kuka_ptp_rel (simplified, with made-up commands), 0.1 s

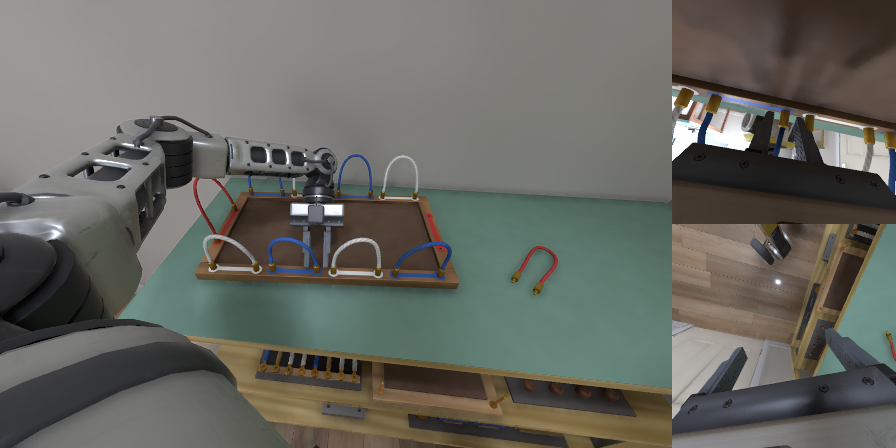R joints -2 135 6 132 -53 63 -110, 301 -291 1054, 0 0 -100, 56 83 0, 110. L joints 80 55 -101 77 -54 98 52, 366 283 889, -60 -40 -70, 55 -84 0, 29. Torso joints 418. Base. Head 35 41. Camera 108 49 1298, 61 44 -66, 58 -81 0

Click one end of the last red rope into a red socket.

L: PTP_REL {A1 0.64, A2 -0.92, A3 0.29, A4 -2.22, A5 -0.03, A6 1.87, A7 -1.33}
